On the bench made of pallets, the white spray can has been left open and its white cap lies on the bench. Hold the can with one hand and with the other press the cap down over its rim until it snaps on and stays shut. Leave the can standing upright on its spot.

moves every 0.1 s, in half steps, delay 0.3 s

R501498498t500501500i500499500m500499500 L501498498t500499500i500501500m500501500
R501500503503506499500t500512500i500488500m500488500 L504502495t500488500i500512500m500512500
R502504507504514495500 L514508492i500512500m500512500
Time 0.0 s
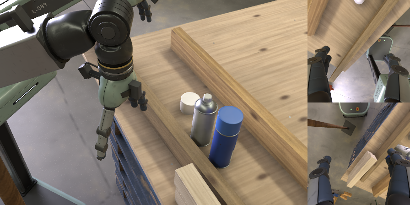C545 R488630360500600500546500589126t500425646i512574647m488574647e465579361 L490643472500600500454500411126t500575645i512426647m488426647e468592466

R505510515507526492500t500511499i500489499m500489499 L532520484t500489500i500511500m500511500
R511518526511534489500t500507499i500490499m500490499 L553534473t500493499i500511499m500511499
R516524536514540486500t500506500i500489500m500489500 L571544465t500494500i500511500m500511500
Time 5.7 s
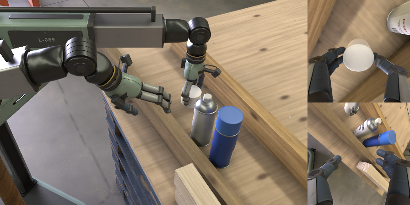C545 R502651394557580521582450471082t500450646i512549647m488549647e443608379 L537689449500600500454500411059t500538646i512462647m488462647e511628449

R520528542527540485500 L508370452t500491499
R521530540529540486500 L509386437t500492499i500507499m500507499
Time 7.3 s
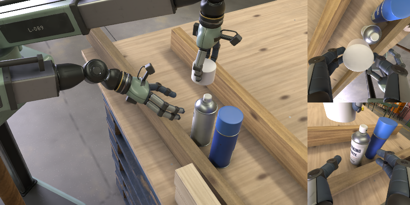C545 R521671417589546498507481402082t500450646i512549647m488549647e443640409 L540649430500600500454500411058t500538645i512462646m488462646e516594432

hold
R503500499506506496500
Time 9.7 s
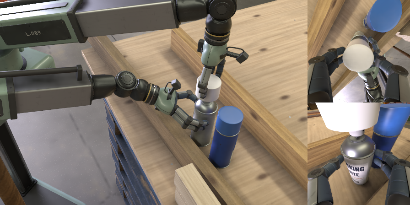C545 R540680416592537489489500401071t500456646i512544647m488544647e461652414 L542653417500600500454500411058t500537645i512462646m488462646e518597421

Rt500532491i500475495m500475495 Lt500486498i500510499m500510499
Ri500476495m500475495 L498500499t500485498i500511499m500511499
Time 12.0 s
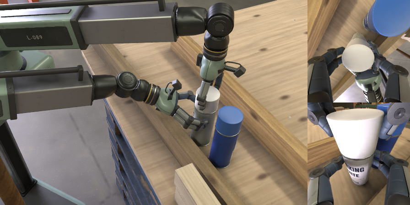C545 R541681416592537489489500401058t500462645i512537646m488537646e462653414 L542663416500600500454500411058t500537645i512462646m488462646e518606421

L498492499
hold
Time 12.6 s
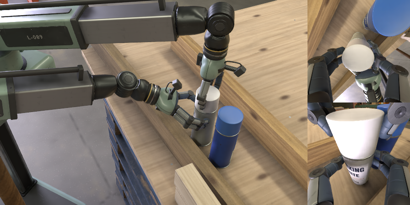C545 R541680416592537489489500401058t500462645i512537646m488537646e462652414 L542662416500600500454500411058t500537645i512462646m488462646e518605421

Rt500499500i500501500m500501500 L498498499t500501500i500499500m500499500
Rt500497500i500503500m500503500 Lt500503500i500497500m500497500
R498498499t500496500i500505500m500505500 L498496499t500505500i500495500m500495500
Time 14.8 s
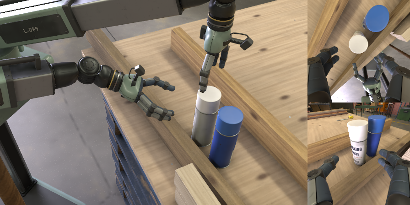C545 R516670419592537489489500401094t500444646i512555647m488554647e437643414 L542642416500600500454500411095t500557645i512445647m488445647e519588420

hold
hold
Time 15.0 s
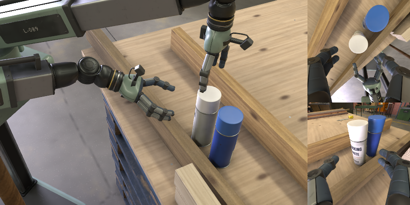C545 R516670419592537489489500401094t500444646i512555647m488554647e437643414 L542642416500600500454500411095t500557645i512445647m488445647e519588420

hold
hold
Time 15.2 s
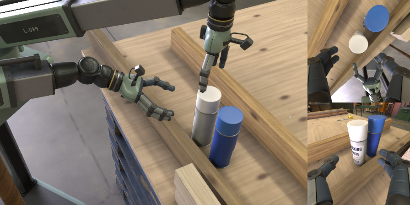C545 R516670419592537489489500401094t500444646i512555647m488554647e437643414 L542642416500600500454500411095t500557645i512445647m488445647e519588420

hold
hold
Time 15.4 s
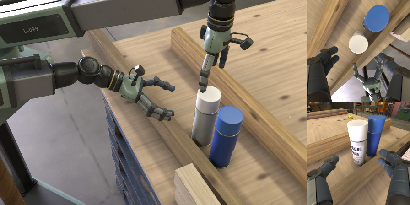C545 R516670419592537489489500401094t500444646i512555647m488554647e437643414 L542642416500600500454500411095t500557645i512445647m488445647e519588420

done
